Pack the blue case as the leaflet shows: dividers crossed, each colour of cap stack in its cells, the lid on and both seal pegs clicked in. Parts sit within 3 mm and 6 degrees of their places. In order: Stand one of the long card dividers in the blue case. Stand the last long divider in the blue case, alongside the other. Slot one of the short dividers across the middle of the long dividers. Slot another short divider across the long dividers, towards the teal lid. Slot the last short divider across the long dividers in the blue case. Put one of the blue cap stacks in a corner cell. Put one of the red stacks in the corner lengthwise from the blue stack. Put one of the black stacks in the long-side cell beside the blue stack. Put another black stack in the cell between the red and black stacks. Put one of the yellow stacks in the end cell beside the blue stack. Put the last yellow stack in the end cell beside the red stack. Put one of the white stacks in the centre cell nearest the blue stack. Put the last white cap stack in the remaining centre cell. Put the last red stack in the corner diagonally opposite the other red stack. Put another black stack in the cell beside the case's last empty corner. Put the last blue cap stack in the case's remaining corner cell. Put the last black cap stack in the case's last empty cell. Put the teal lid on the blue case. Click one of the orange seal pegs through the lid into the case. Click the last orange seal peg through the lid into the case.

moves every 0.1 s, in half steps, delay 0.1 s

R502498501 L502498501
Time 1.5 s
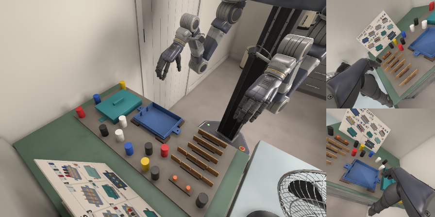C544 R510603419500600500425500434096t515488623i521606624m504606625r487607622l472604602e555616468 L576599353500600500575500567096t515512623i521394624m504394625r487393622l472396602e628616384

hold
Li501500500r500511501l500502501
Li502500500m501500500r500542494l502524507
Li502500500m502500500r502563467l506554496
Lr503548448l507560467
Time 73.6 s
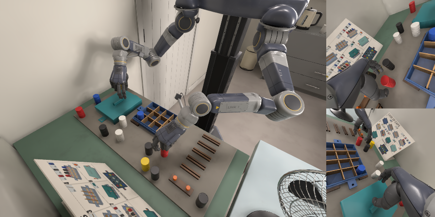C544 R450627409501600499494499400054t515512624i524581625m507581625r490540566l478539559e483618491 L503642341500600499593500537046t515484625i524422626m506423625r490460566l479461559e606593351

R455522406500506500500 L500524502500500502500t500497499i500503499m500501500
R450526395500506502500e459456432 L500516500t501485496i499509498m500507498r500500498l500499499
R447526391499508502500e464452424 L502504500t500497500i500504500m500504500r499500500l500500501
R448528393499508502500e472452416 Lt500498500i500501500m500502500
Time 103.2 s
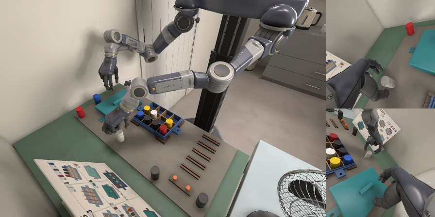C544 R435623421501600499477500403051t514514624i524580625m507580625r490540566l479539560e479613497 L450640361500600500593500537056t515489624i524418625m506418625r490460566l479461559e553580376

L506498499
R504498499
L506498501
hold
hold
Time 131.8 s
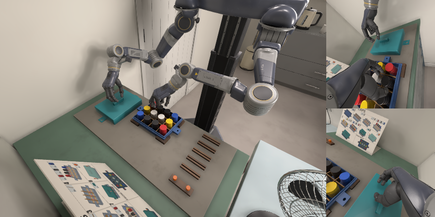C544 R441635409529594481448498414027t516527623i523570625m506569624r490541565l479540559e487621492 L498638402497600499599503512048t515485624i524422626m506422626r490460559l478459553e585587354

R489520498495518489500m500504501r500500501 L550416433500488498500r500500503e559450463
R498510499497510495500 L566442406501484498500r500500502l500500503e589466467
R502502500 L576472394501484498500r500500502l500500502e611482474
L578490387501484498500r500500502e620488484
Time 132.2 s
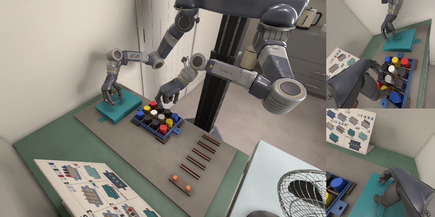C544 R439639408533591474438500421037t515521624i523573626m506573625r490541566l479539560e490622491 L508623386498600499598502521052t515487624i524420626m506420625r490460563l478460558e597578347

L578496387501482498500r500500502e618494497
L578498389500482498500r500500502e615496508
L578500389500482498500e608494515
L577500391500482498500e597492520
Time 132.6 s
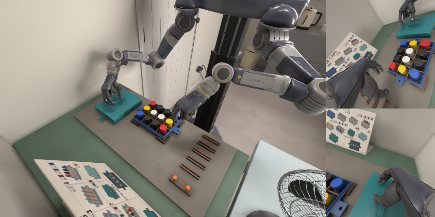C544 R439639408533591474438500421037t515521624i523573626m506573625r490540566l479539560e490622491 L525622361499600499594501533052t515487624i524420626m506420625r490460566l478461559e623577346

L572500397501484498500e581490522
L555498419502486500500e554492518
L537498448500490500500
R500500502 L519498475
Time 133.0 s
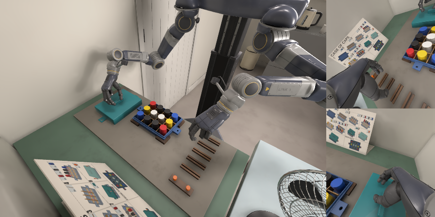C544 R439639408533591474438500421037t515521624i523573626m506573625r490540566l479539560e490622491 L539623341500600501590500544052t515487624i524420626m506420625r490460566l478461559e640575350

hold
hold
hold
hold
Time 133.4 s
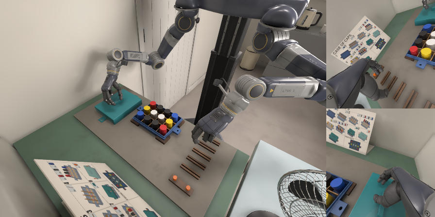C544 R439639408533591474438500421037t515521624i523573626m506573625r490540566l479539560e489623491 L540622339500600500589500545052t515487624i524420626m506420625r490460566l478461559e642575351

hold
hold
R500498502 L501500504
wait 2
R500498502
hold
R500498502500502500500
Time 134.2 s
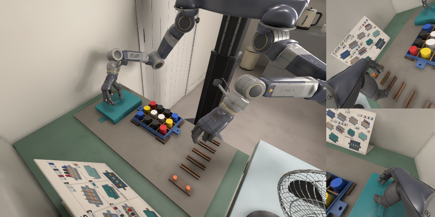C544 R439639408533591474438500421037t515521624i523573626m506573625r490540566l479539560e489622491 L540623339500600500589500545052t515487624i524420626m506420625r490460566l478461559e642575351

R501494504500510500500
R502488508500522500500
R503488512500538500500
R503492514500552500500
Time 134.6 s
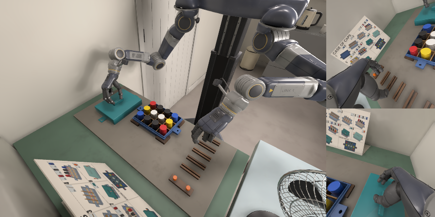C544 R438637409530591471429500429037t515521624i523573626m506573625r490540566l479539560e491624492 L540623339500600500589500545052t515487624i524420626m506420625r490460566l478461559e642575351

R503496514500560500500e547522497
R503498514502562500500
R503500514502562500500
R505500513500562500500
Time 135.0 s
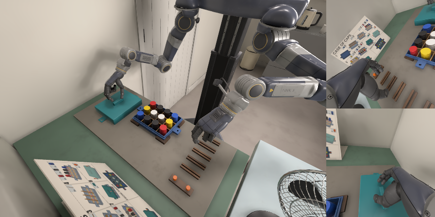C544 R438637411514591461406501467037t515521624i523573626m506573625r490540566l479539560e501629491 L540623339500600500589500545052t515487624i524420626m506420625r490460566l478461559e642575351

R503500514500564500500
R503500514502564500500
R503500514502562500500
R503500514502562500500
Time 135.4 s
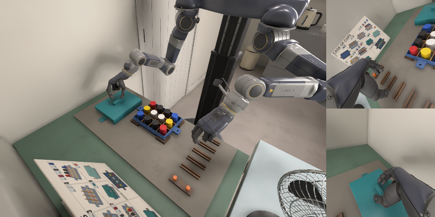C544 R438637414495591459401501514037t515521624i523573626m506573625r490540566l479539560e507631487 L540623339500600500589500545052t515487624i524420626m506420625r490460566l478461559e642575351

R503502512502562500500e470490476
R502504510500558500500e465488475
R502508508500542500500
R501510506500526500500
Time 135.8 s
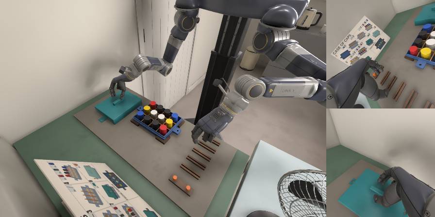C544 R438637416478591465416501555037t515521624i523573626m506573625r490540566l479539560e503630482 L540623339500600500589500545052t515487624i524420626m506420625r490460566l478461559e642575351

R501506504500514500500
hold
hold
hold
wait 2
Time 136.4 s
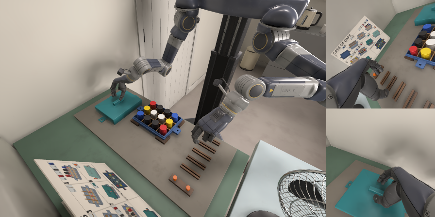C544 R438639417475591467422501562037t515521624i523573626m506573625r490540566l479539560e502629480 L540623339500600500589500545052t515487624i524420626m506420625r490460566l478461559e642575351

R501514504t500505500i500494500m500495500 L495508487500492500500t500496500i500505500m500504500
R499528504502500500500t500506500i500493500 L486520466500480500500t500495500m500505500
R499532502t500506500i500493500m500495500 L476536442500468500500t500495500i500505500m500505500
R500528500500498500500t500505500i500493500m500495500 L469546423500456500500t500496500i500503500m500503500e445522486
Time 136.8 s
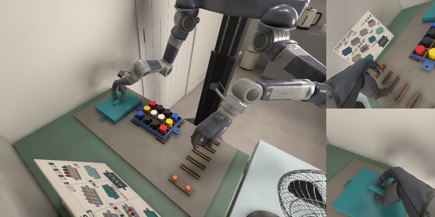C544 R438643417475592468422500562028t515526624i523567626m506569625r490540566l479539560e503630480 L538626334500600500584500554044t515483624i524424626m506424625r490460566l478461559e640577350

R500518502t500504500i500493500m500495500 L465554412500450500500t501496500i499503500e433522485
Rt500504500i500493499m500495500 L464556408498448500500t500498500i500501500e423526487
Rt500504500i500493499m500495500 L467556411498450500500t500496499i500502499m500502499e420526492
Rt500505500i500498499m500495500 L469552421498454500500t499500500i500499500m500501500e421522496
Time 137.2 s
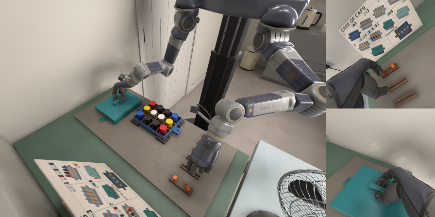C544 R438646417475591468421500561016t515531625i524560626m506563626r490540566l479539560e505631481 L530638315500600501559499581038t515480624i524427626m506426625r490460566l478461559e626582348

Rt500500499m500494500 L478542442498466500500t500501500i500499500
Rt500500499m500494499 L487530464496478501500m500499501
Rt500507498i499495499m500498498 L494516485
R502496500t501514497i499493499m500497498r500500497l500500498
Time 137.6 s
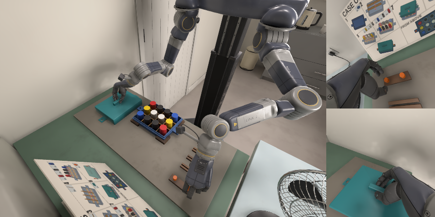C544 R438646417475591468421500561014t515530624i524559625m506558626r490540566l479539560e505631481 L526647303500600500540500592038t515480624i524427625m506427625r490460566l478461559e613586347

R502482501t502518495i499492498m500495497l501500497
R502462501i499491497m500493497r500500497 L502498501500500500500
R510438498500494500500r500500497l501501497
R519420491500484500500r500500497
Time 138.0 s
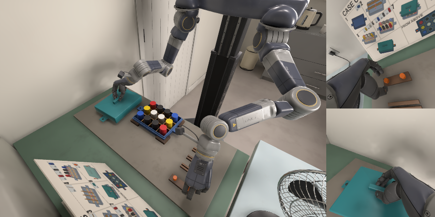C544 R438641417476592468421500561011t514533624i524558626m507560626r490540563l479539557e504630480 L526647303500600500540500592038t515480624i524427625m506426625r490460566l478461559e613586348

R536424485500470500500r500500497l500500498
R551440480500458500500r500500497l500500498e488494503
R558462476500454500500e503500512
R560480474500452500500r500501498l500501498e515506513
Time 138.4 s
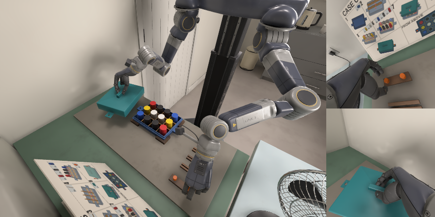C544 R447626413484592463408500540011t514533624i524558626m507560626r490540559l479540553e500628479 L525647303500600500540500592038t515480624i524427625m506426625r490460566l478461559e613586348

R561494471500450500500e522510515
R561498473500450500500e524510515
R561498473498450499500t503515496r499501499l500501499e522510513 L500498502
R559498472498450499500
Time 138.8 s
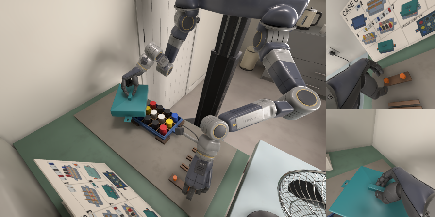C544 R460625406499592460400500503011t514533624i524558626m507559626r490541557l479541552e504630482 L525647303500600500540500592038t515480624i524427625m506426625r490460566l478461559e613586348

R559498472500450500500
R559496472500450500500t504516495r500501499
R561498471500450500500
R561498471498452500500
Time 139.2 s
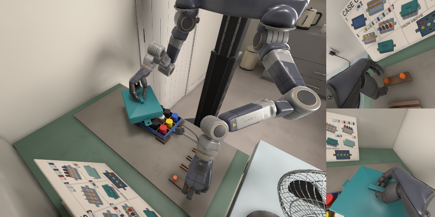C544 R474625399514592463406501466011t515533625i524558626m507559626r490542556l478542551e507631484 L525647303500600500540500592038t515480624i524427625m506426625r490460566l478461559e613586348

R561500471498452499500
R561502471500450498500
R558510474500452500500
R550518476500458500500e492496502
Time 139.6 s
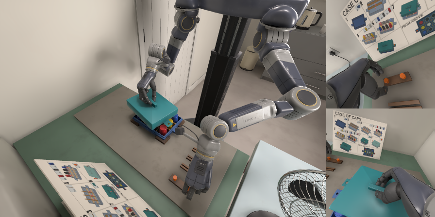C544 R488626393527592470425501434011t515533625i524558626m507559626r490543556l478542551e506631484 L525647303500600500540500592038t515480624i524427625m506426625r490460566l478461559e613586348

R535524483500472498500e501500506
R517524494498486499500e514504507
R508516500e512506505
Ri498490496e502502501
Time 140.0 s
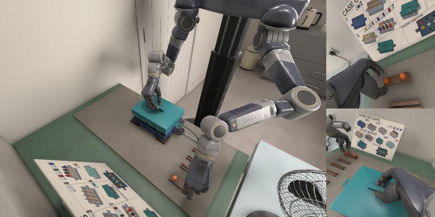C544 R494631389533591475438501421011t515533625i524558626m507559626r490543556l478542551e508631484 L525647303500600500540500592038t515480624i524427625m506426625r490460566l478461559e613586348

hold
hold
hold
Ri498493498l501499501
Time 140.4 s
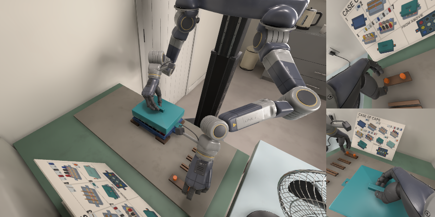C544 R494632389533591475438500421011t515532625i525558626m507559625r490543556l478542551e508632485 L525647303500600500540500592038t515480624i524427625m506426625r490460566l478461559e613586348

hold
Rt503515495
Ri498492497l501499501
Rm499493497
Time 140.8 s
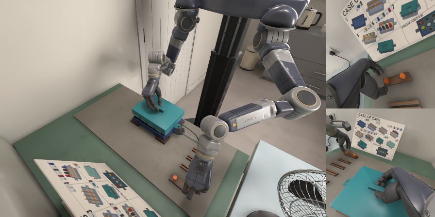C544 R494632389533591475438500421011t516533625i524559626m507559626r490543556l479541552e508632485 L525647303500600500540500592038t515480624i524427625m506426625r490460566l478461559e613586348

Rl501499501
hold
hold
hold
R499502502499500502500 L500510502t500495500i500505500m500505500
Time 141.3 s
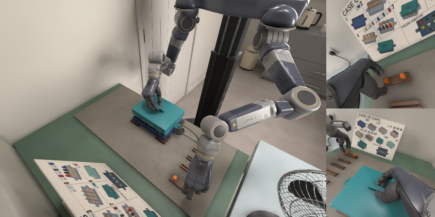C544 R494632389533591475438500421011t516533625i524559626m506559625r490543556l479540553e508632485 L525647303500600500540500592038t515480624i524427625m506426625r490460566l478461559e613586348

R499504502 L499520502500498500500
R499506502499498502500 L499524502t500495500i500505500m500505500
R499506502 L499522502t500496500i500505500m500505500
R500508502498500500500 L500514502t500496500i500505500m500505500
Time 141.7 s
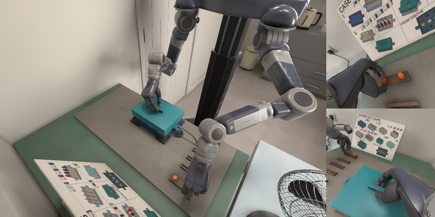C544 R494633389531591474439499421011t516533625i524559626m506559625r490543556l479540553e510632485 L525651303500600500539500592027t515474624i524432625m506432626r490460566l478461559e611588348

R500512502 Lt500496500i500505500m500506500
R501514504 Lt500496500i500505500m500506500
R501516504 Lt500496500i500505500m500506500
R500516502 Lt500496500i500505500m500506500
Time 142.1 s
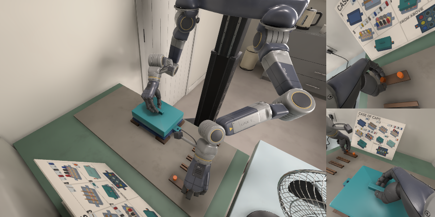C544 R494636389531591474439498421011t516533625i524559626m506559625r490543556l479540553e514633486 L525652303500600500539500592015t515470624i524439626m506440626r490460566l478461559e611589349

R500514502 Lt500496500i500506500m500506500
R500508502 Lt499500500i500506500m500503500
Lt500495498i499502499m500502498
Lt501488497i499503498m500504497r500500498l501500498
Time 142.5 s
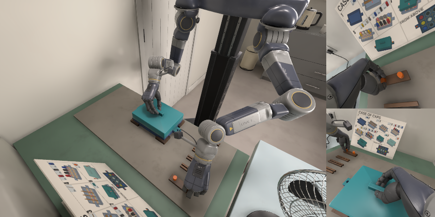C544 R494638389531591473439498421011t516533624i524559626m506559625r490543556l479540553e517633487 L525652303500600500539500592010t515469625i524444626m506444626r490460566l478461559e611589349

Lt502488497r500500497
Lt501490497i499504498r500500497l501500497
Li499505498m499505498r500500497
Lr500500497l500500498
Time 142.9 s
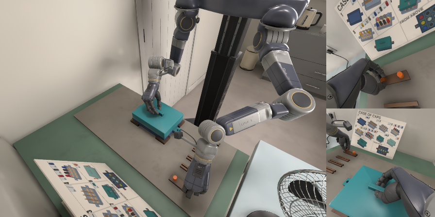C544 R494638389531591473439498421011t516533624i524559626m506559625r490543556l479540553e517633487 L525652303500600500539500592008t516466624i524442625m507443625r490460563l479461557e611589349

Lr500500497l500500498
hold
Lr500500497l500499498
Rt501507498i499496499m500497499l500499501 L500486502t501487496i498508498m500507497l500499498
R500498502t500501500i500499500m500499500l500500501 L500466502t501486495i498508497m500508496r500499498l500499498e500480492
